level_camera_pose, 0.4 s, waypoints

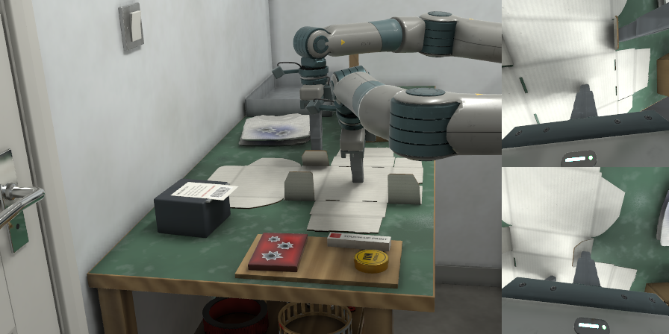R 126 494 1541, 0 100 -1, 25 1 97, 0. L 207 527 1426, 10 91 41, 23 -42 88, 0. Base. Camera 543, -2 32 95, 100 7 0
R532623635500600499525501597000 L552632606510591541523458588000 B500500500

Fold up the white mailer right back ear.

R530628632500600499525501597000 L552635606510591539523459589000
